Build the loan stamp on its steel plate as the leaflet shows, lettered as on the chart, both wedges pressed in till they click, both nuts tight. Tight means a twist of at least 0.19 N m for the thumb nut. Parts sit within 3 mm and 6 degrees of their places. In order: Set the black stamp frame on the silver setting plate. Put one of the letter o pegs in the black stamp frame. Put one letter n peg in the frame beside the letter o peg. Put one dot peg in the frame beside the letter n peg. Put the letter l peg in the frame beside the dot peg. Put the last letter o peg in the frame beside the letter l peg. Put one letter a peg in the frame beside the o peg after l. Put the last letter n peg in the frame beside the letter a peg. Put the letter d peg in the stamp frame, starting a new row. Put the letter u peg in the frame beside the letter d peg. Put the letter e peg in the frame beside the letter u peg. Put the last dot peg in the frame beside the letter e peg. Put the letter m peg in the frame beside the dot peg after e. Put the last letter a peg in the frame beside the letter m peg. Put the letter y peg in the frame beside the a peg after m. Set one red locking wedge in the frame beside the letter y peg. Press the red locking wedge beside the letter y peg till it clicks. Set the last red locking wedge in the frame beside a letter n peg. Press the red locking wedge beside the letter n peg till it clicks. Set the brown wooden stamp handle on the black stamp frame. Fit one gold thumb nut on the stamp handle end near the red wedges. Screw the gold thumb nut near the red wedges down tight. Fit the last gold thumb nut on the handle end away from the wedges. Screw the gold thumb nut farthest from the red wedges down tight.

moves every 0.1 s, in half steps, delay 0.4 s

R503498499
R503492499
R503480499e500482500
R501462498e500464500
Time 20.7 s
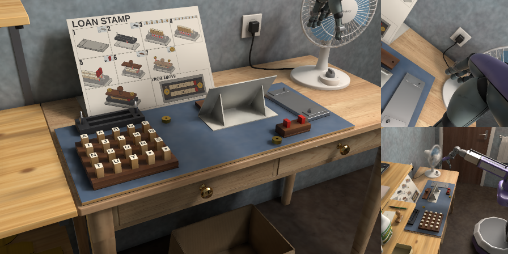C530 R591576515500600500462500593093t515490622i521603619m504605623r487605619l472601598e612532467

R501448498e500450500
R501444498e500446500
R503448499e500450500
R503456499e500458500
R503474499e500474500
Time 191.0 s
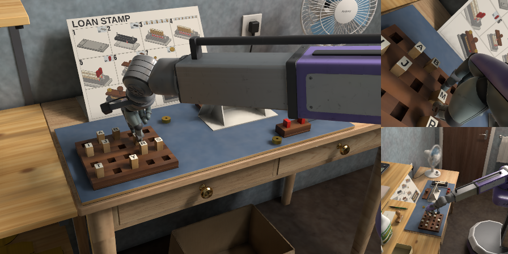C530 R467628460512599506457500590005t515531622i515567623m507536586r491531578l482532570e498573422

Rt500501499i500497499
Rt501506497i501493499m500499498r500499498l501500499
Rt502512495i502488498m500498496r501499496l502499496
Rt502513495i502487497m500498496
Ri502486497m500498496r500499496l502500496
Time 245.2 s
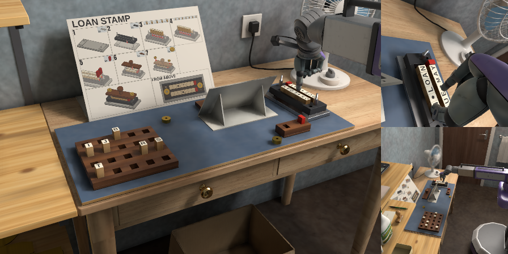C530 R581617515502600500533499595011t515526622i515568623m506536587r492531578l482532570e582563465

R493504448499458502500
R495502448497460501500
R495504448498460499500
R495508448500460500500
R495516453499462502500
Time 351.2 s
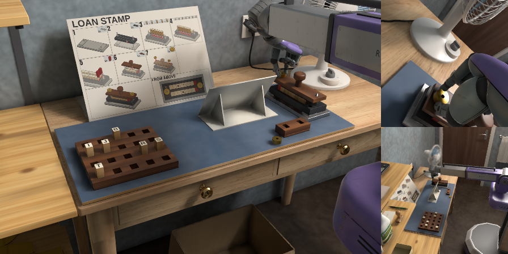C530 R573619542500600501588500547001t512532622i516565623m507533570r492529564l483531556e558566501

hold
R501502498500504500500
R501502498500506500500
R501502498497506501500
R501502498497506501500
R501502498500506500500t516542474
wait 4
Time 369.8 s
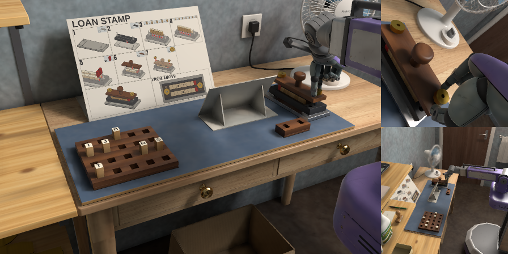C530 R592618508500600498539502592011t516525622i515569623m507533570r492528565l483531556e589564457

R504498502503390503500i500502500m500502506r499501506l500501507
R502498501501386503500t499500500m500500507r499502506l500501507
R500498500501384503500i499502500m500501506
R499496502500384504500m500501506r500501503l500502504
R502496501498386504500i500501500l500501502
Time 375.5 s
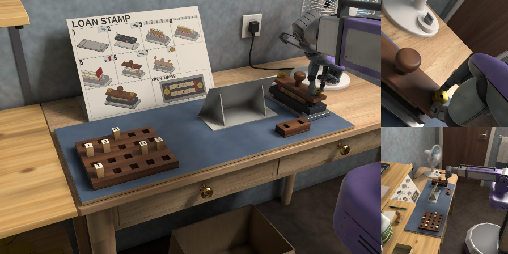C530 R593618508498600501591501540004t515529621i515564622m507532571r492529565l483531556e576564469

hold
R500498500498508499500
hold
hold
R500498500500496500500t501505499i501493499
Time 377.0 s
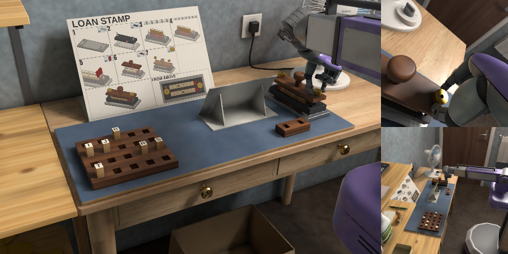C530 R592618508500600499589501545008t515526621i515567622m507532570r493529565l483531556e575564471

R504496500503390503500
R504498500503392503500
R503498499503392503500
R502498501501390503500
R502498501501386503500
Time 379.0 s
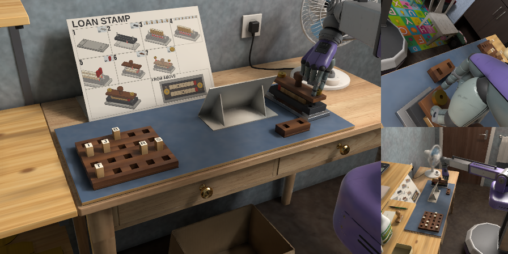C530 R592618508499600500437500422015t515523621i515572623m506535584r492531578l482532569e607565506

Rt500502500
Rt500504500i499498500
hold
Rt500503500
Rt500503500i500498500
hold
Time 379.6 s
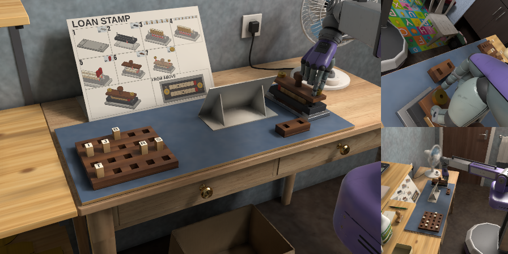C530 R592618508499600500437499422015t515524621i515572623m506536587r492532578l482532570e607565507

Rt500500501i500498500
Rt500498500i500498500
hold
Ri500498500
Ri500498500
R501500498i500497500
Rt500502500i500499500
Rt501506499i501495499m500499498r500499498l500500499
R501498498t501511497i501491498m500498496r500499496l501499496
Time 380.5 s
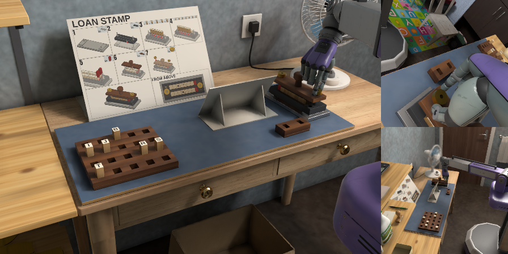C530 R592618508499600499437499422010t515526622i515567623m506536587r492532578l482532570e607565507

Rt501511497i501489498m500498496l502499496
R501498498501502498500m500498496r500499496l502499496
R501498498501512498500m500498496r500499496l502500496
R500500500501528498500t501512497i502488498m500499496r500499496l501499496
R502500501500548500500m500499496r500499496l501499496
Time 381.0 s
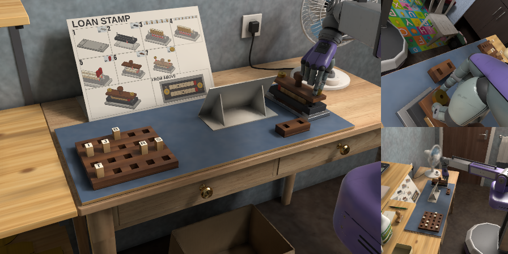C530 R592618508499600500437499423006t515529621i515565622m506535584r492531576l483531567e607565507

R503500499502568501500m500499496r500499496l500499496
R503500499502592501500m500499496r500499496
R503500499502608501500t503512497m500499496r500499496l500501498
R503500499502616501500m500499496r500499496
R503500499502618501500
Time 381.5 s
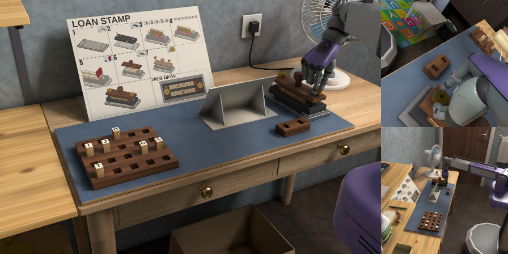C530 R592618508501600499420500440004t514529621i516564623m507533578r492529571l484530561e610565504

R501500498502618501500t504512497m500500497r500500497l500501499
R501500498502618501500
R502500496503618499500
R502500496503616499500t504512496m500501498r500501498
R502500496503612499500
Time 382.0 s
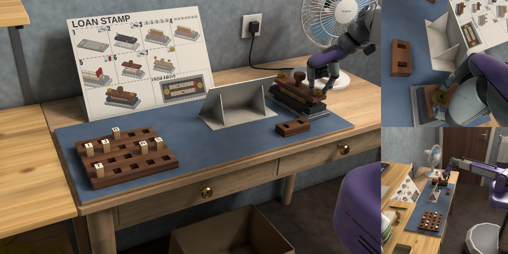C530 R592618508500600499404501528003t514529622i516564623m507531573r492528567l483531558e618564482

R502500496503610499500
R499500497503608499500
R499500497501608498500
R499500497502610496500
R499500497502614496500
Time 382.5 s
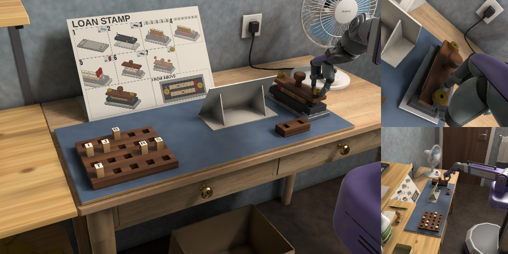C530 R593618508499600499470501596004t515530622i516565623m507533570r492529565l483531557e607564460

R499500497502616496500
R500500500499618497500
R500500500499618497500
R498500499499618497500
R498500499499618497500
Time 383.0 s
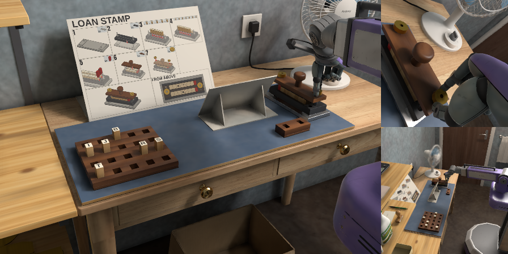C530 R593618508499600500560501580004t515530622i516565623m507533570r492529565l483531557e587564458

R498500499498614499500
R500500500496578498500
R500500500496536498500
hold
hold
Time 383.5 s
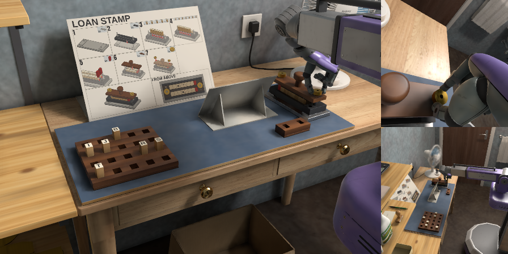C530 R592618508500600502598500482004t515529622i516564623m507533570r492529565l483531557e571565484

R500498500499496502500t503510497i500491498
R500498500499484502500t501504499i500497499
R500498500500450500500t500499500i501500500r500500501
R500498500500414500500i501500500r500500501
R501498498500390500500t500499500i501500500r500500499
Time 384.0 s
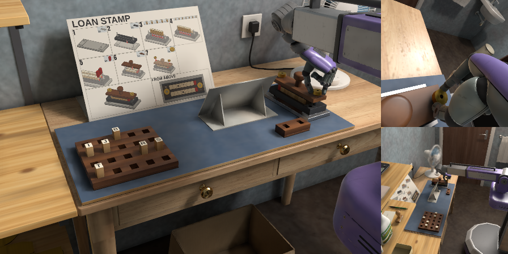C530 R592618508501600500595499467004t515529622i516564623m507533570r492529565l483531557e571565489

R501498498500386500500t500499500r500500499
R502498496502384501500t500497500i500502500
R503498499502386501500t500494500i499507500m500500503r500500503l500500502
R503498499502384501500t500495500i499508500m500501510l500500508
R503498499502386501500t500498500i499504500m500501507r499502509l499500506
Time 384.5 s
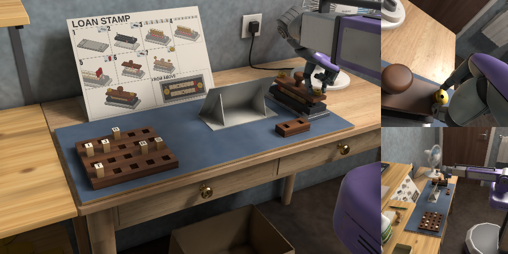C530 R592618508500600499596500527007t515528622i516567623m507533570r492529565l483531557e572565476

R503498499503388503500m500502510l499501508
R503496499503392503500m500502507r499501506
R504496500503392503500m500502507r500501504l500501506
R504498502501392503500m500501503r500501503
R502498501501390503500m499501503
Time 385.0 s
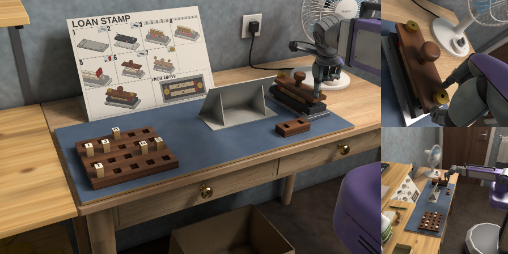C530 R592618508501600498521501598016t515523622i515573623m507534579r492530573l482531564e593564456

R502498501501388503500l500500502
R502496501500384504500m500501501
R501496503498384504500
R499498502497384503500
R500498500497386501500
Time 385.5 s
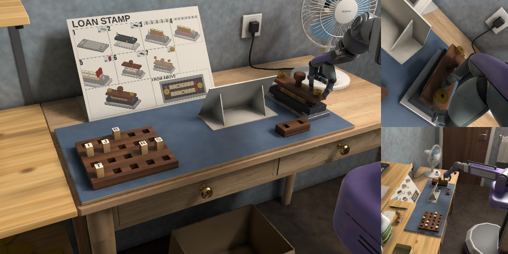C530 R592618508502600500441501581016t515523622i515573623m506536586r492532578l482532570e608564461

R501498498497386501500
R501498498497384501500
R500498500496384500500
R502498501496388500500
R500496500496422500500
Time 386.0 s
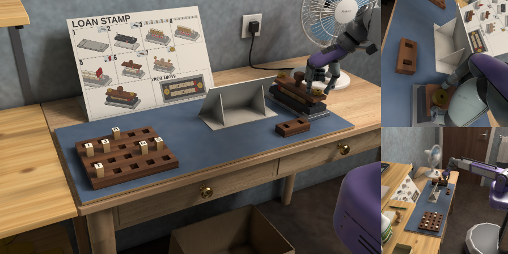C530 R592618508501600501400501496017t515523622i515573623m507536587r492532578l482532571e617564485

R500496500497462501500
hold
hold
hold
Rt500502501i500495500
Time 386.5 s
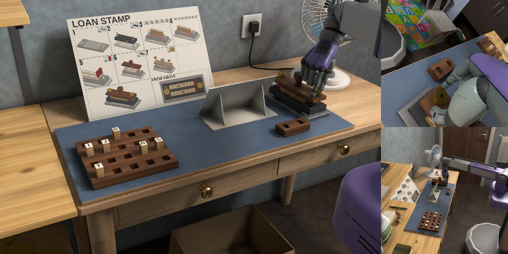C530 R592618508500600500437500422017t515523622i515573623m507536587r492532578l482532571e607565507

Rt500504500i500493499
Rt500505500i500493499
Rt500505500i500495500
Rt500504500i500504500
Rt500504500
Rt500503499i500498500
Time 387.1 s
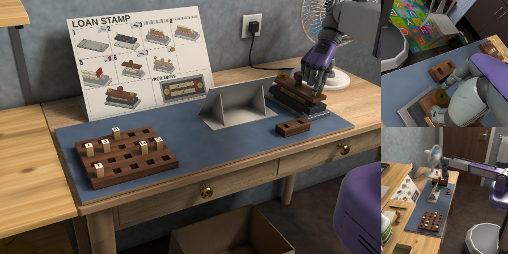C530 R592618508500600500437500422011t515525622i515567623m507536587r492532578l482532571e607565507

Rt501507498i501491499m500499497r500499497l501500498
Rt502511496i502487498m500498496r500499496l502499496
Rt501511496m500498496r500499496
R501498498500504500500t501514496i502488498m500498496r500499496l502499496
R502498496501512498500t501513496m500498496r500499496l502499496
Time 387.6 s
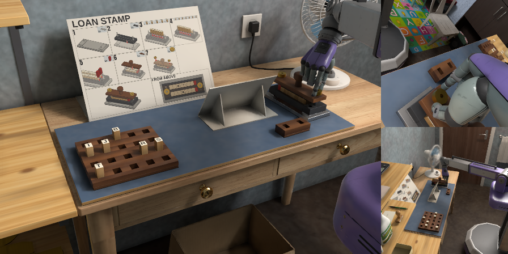C530 R592618508500600500437500422008t515529622i515568623m507536586r492532578l482532571e607565507

R502500496501528498500m500499496r500499496l501499496
R501500498500548500500m500499496r500499496l501499496
R503498499500570500500m500499496r500499496
R501498498500592500500m500499496r500499496l501500498
R501500498502608501500m500499496r500499496l500501498
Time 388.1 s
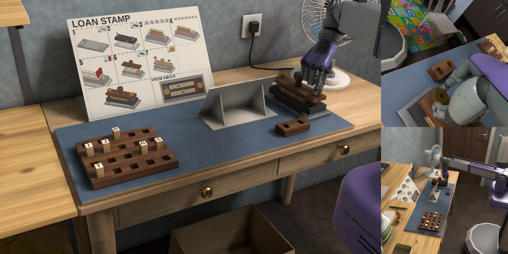C530 R592618508500600500435500424004t515530622i516565623m507534581r492530573l483530564e607565507

R501500498502616501500
R501498498502618501500t504513496m500500497r500500496l500501499
R501498498502618501500
R502500496503618499500t505513496i500490498m500500497r500500497l500501499
R502500496503618499500
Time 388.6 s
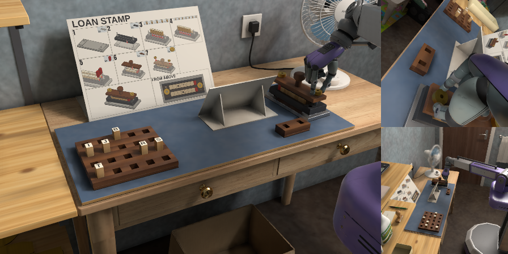C530 R592618508501600499402501478003t513530622i516565623m507532574r492529568l484530559e616565493

R502498496503616499500
R501498498504614500500
R501500498503610499500
R499500497503606497500
R499498497503606497500
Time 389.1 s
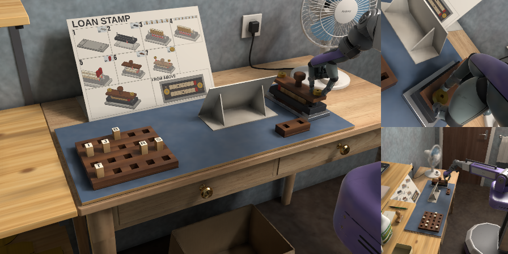C530 R592618508501600498429502571003t514530622i515565623m507532570r492528565l483531557e613564467

R499498497503610497500
R499500497501616498500
R500500500501620498500
R500498500501620498500
R500498500500618496500
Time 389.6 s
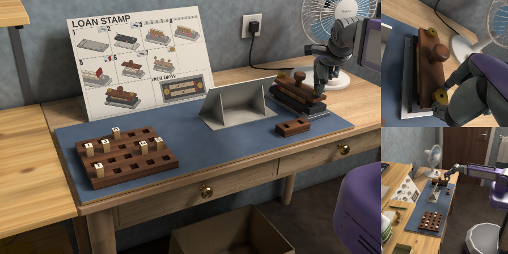C530 R593618508500600499515501599003t515530622i515565623m507532570r492528564l483531557e595564456

R500500500499618497500
R500500500499618497500
R500498500498614499500
R500498500496580498500
hold
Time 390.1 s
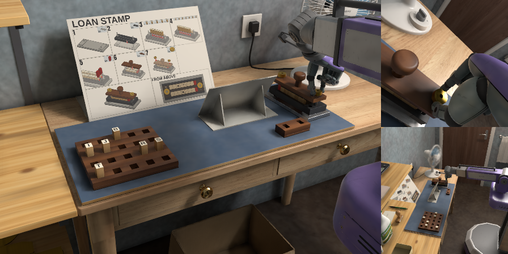C530 R593618508499600500591501541004t516530622i515565623m507532570r492528564l483531557e576565469

R500498500498508499500
hold
hold
R501498498500496500500t501508498i501494499
R503498499500486500500t500501500i500499500r500500499
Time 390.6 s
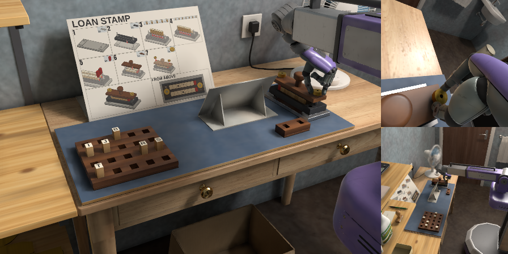C530 R592618508500600500595500468003t516530622i515565623m507532570r492528564l483531557e571565489

R503498499500450500500t500499500i500501500r499500500
R502498501499412502500r500500501
R501498498500392500500t500500499i500501500r501500500
R501498498500386500500t500499500r500500499
R501498498502386501500t500495500i500504500r500500499
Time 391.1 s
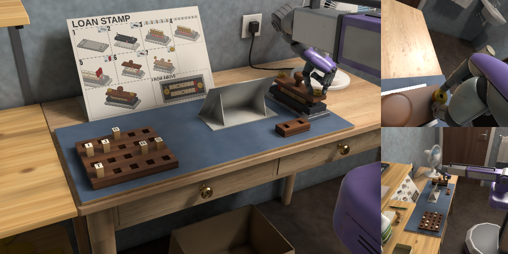C530 R592618508501600500596499471005t515529622i515565623m507532570r492528564l483531557e571565488

R503498499502384501500t500494500i500507500m500502505r499500503l500499505
R501498498502384501500t500496500i500506500m500501506r499502509l500500505
R503496499501386503500i500502500m500502511l499501507
R503496499501388503500m500501506r500501505l500501505
R503496499503390503500r500501505l500501507
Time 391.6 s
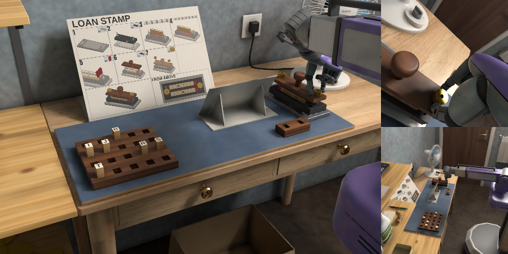C530 R592618508501600498579501562010t515525622i515569623m507532570r493528565l483531557e580564463

R503498499503392503500m500501503l500501506
R504498502501390503500
R504498502500390504500m500501503r500501501
R502498501500386504500m499501503l500500502
R500496500500386504500m499501503
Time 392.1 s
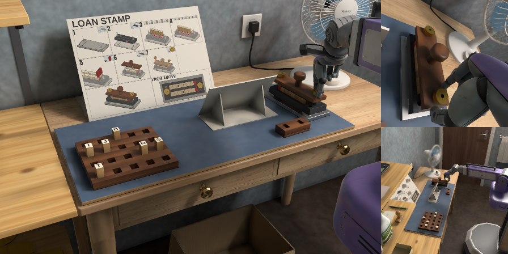C530 R592618508502600498504502600016t515522622i515573623m507534580r492530575l482531566e596564456

R499496502498384504500m500501503
R501498503497386503500m500501502
R502498501497384503500
R500498500497384501500
R500498500497384501500
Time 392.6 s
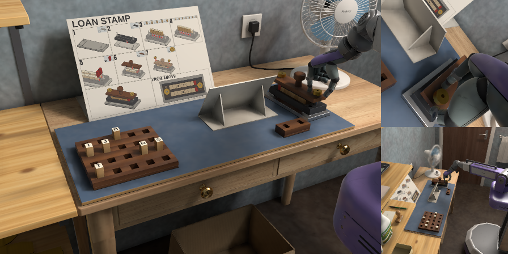C530 R592618508502600500420501560016t515522622i515573623m506535585r492532578l482532570e614564469

R500498500497384501500
R503496499496388500500
R500496500496420500500
hold
R501498498498492499500
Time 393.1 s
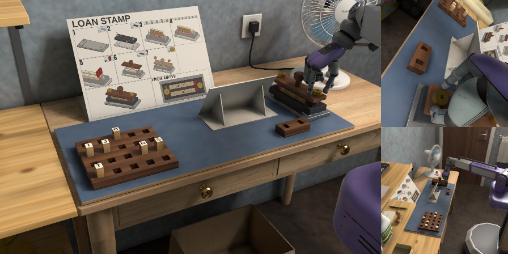C530 R592618508501600501406501467017t515522622i515573623m506536587r492532578l482532571e615565495

hold
hold
Rt500502500i500495500
Rt500505500i500493499
Ri500493499
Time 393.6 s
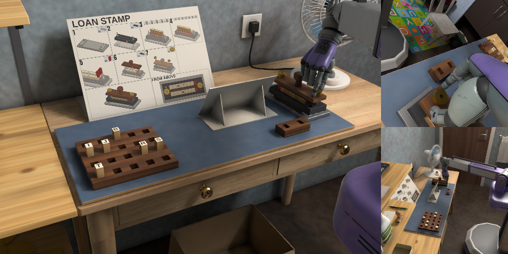C530 R592618508500600500437500422017t515522622i515573623m506536587r492532578l482532571e607565507

Rt499504500
Rt500504500i500504500
Rt499500500
Rt500504499i500498500m500499499r500499499l501500499
Rt501509497i501492499m500498496r500499496l501499497
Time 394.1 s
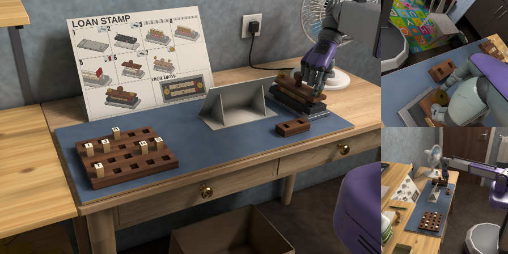C530 R592618508500600500437500422009t515527622i515566622m506536587r492532578l482532571e607565507

Rt501511496i501489498m500498496l502499496
Rm500498496r500499496l502499496
R501498498500504500500t501511497m500498496r500499496l502500496
R501498498500512500500m500498496r500499496l501499496
R501498498500526500500m500499496r500499496l501499496
R501498498500546500500i501491499m501499496r500499496l501499496
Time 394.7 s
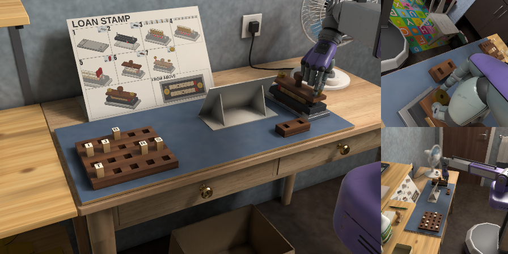C530 R592618508500600500437500423006t515529621i516566622m506535584r492531576l483531568e607565507

R501498498502568501500t501510497m501499496r500499496
R501498498502592501500m500499496r500499496
R501500498502608501500t502512497i502489498m500499496r500499496l500501499
R501500498502616501500
R501498498502618501500m500500497r499500497l500501499
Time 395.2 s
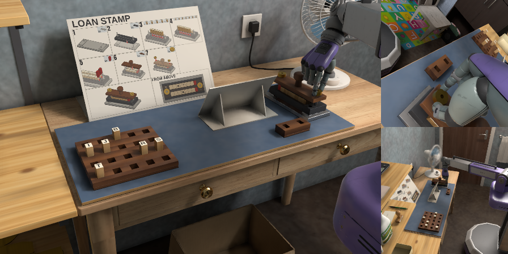C530 R592618508501600499424500435004t515530621i515566622m507533578r492529570l484530561e610565504

R501498498502618501500
R501500498503618499500
R502500496503618499500m500501498r500500497l500501499
R502500496503616499500
R501500498503612499500
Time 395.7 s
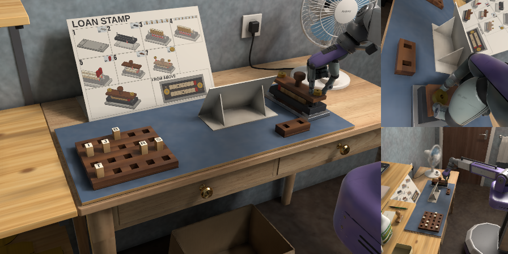C530 R592618508501600499402501518003t514529622i516565623m507532573r492528566l483530558e618565482

R501500498503608497500t504511497r500501498
R501500498503606497500
R501500498502606496500
R500500500501610498500
R500500500502616496500
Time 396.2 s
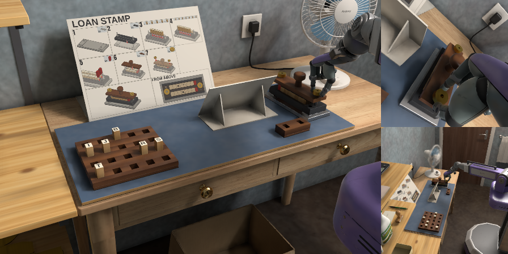C530 R592618508499600498462501592004t514530622i516566623m507533570r492528564l483531556e607564460

R500500500502618496500
R500498500500618496500
R500500500499620497500
R500500500499618497500
R502498501499616497500
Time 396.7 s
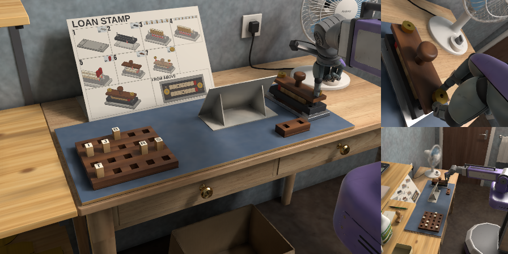C530 R592618508499600499552501585004t515530622i516566623m507533570r492529563l483531556e586564458

R502498501496612498500
R502500501496578498500
R502500501496536498500
R501498498t504512496i500490498
hold
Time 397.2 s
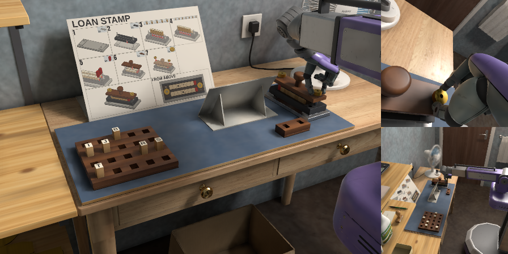C530 R592618508499600501600501502004t515530622i516565623m507533570r492529563l483531556e572565479

hold
R501498498500496500500t502507498i501494499
R503498499500486500500t499501500i500499500r500500499
R503498499500450500500t499499500i501500500r499500500
R503498499500414500500i500501500r499500500
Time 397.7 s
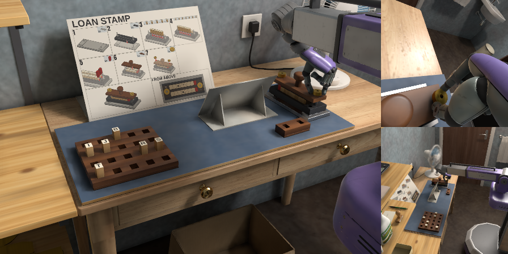C530 R592618508500600500595500467004t516530622i515565623m507533570r492529563l483531556e571565489

R502498496500392500500t500499500r500500499
R501498498500386500500i500501500r501500500
R501498498502386501500t500496499i500504500m500500501l500500501
R501498498502384501500t500495500i500507500m500502505r499501507l500500506
R502498496502382501500i500505500m500501510r499501506l500500509
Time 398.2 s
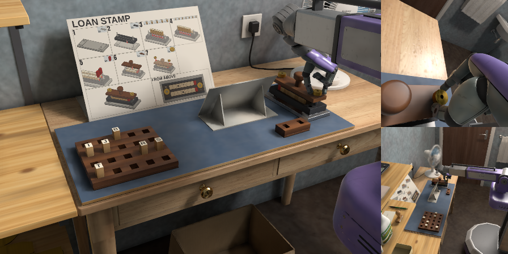C530 R592618508500600499600500498007t515528622i516567623m507533570r492529564l483531556e571565481

R503496499501384503500m499502512l500500509
R503496499503388503500t500499500r500500506l500500504
R504496500503390503500m500501503r500500505l500501502
R504498500503390503500m500501503r500500504l500501502
R504498502501392503500m500501503r499502503l500501505
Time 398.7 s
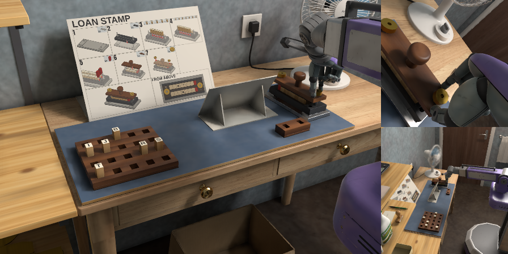C530 R592619508501600498557501582015t515523622i515573623m507534575r492530569l482531561e584564459

R502498501501388503500
R502496501501386503500m500501502r500501502l500501502
R501496503500384504500l500500502
R501496503498384504500
R500498500498384504500
